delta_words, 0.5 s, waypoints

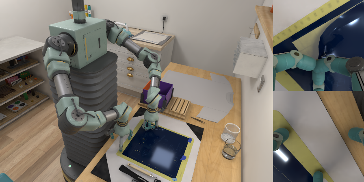R -47 846 731, -4 100 4, -4 -4 100, 96, tips 0 -57 146, 50 29 147, -47 26 147. L 130 853 851, 0 100 0, 89 0 -46, 0, tips 0 -1 132, 11 -7 129, -9 -5 133. Base. Camera 1616, 3 56 83, 100 -5 0

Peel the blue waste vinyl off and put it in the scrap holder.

R left 4 down 11 tipleft 2 open 10t500497500i500500500m490508500 L right 5 up 18 near 13 tipaway 0 open 7t500485486i487509489m522513479 B500500500
